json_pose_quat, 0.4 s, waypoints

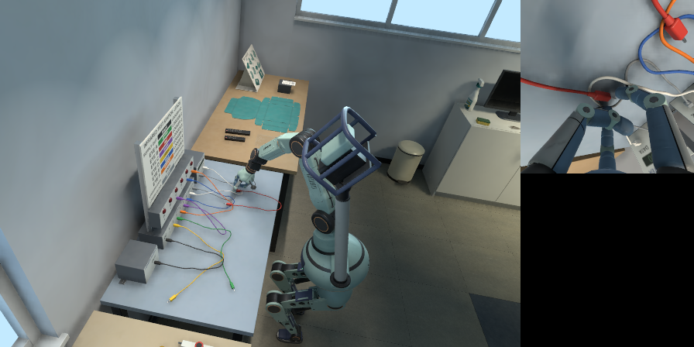R 440 -230 18, 40 5 -92, 91 10 40, 31, tips 0 27 107, 20 11 146, -19 11 146. Base. Camera 212 1174 1236, 6 -79 -61, -98 -16 10
{"arm": {"position": [0.440, -0.230, 0.018], "rotation": [0.135, 0.652, 0.730, 0.154], "gripper": 0.031, "thumb": [0.000, 0.027, 0.107], "index": [0.020, 0.011, 0.146], "middle": [-0.019, 0.011, 0.146]}, "base": [0.000, 0.000, 0.000]}

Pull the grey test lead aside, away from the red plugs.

{"arm": {"position": [0.440, -0.226, 0.013], "gripper": 0.032, "middle": [-0.019, 0.011, 0.147]}}
